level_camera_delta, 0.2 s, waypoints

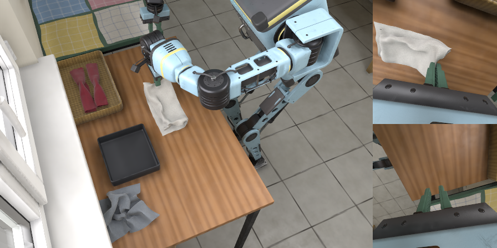R -132 1021 1166, -8 100 -3, -94 -8 -34, 20. L -113 1061 927, 1 100 1, -42 0 91, 3. Base. Camera 1148, 0 83 56, 100 0 0

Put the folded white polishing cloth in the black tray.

L508480482500500500498 B500500500
